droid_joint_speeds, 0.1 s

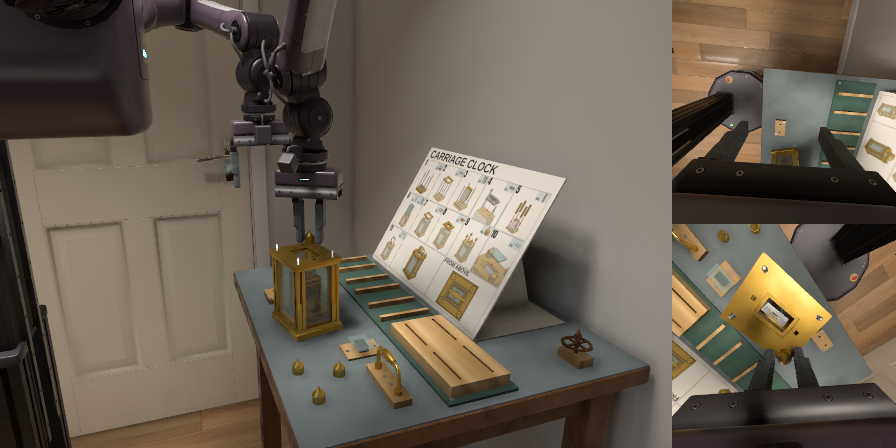R joints 110 -7 -129 100 -47 13 -43, 381 48 151, 0 0 -100, -85 53 0, 24. L joints 113 62 -122 136 -75 -1 71, 331 230 222, 0 0 -100, 100 1 0, 91. Torso joints 881. Base. Camera 168 -739 411, 30 91 -28, 95 -32 0

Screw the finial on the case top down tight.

[0.01, -0.04, -0.03, -0.03, 0.03, 0.04, -2.18, 0.78, -0.01, 0.00, -0.01, 0.00, 0.01, -0.01, -0.01, 0.17, 0.003, 0.000, 0.000, 0.00]
